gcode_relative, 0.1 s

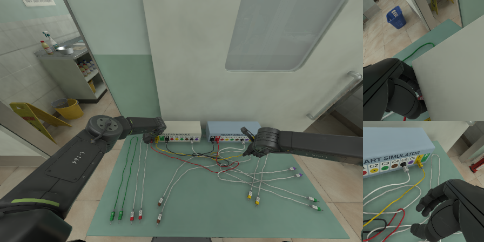R 433 -310 173, 1 30 -95, 48 -84 -26, 19, tips 12 23 105, 20 55 105, 5 55 106, -8 34 55, -18 33 49. L 600 200 43, 16 -12 -98, 7 -99 13, 8, tips 9 -29 104, 19 -50 105, 5 -51 106, -9 -36 47, -19 -35 42. Base. Camera 133 0 695, 70 0 -71, 1 -100 0

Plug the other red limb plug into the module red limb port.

T1 G91 G1 X0.0 Y0.0 Z0.0 A0.0 B0.0 C0.0 S19.5
T2 G91 G1 X-0.5 Y0.0 Z0.1 A0.0 B-0.1 C-0.6 S10.1
T2 M100 (thumb) 0.0 2.1 0.5
T2 M100 (index) 0.1 -2.1 0.5
T2 M100 (middle) 0.1 -1.2 0.5
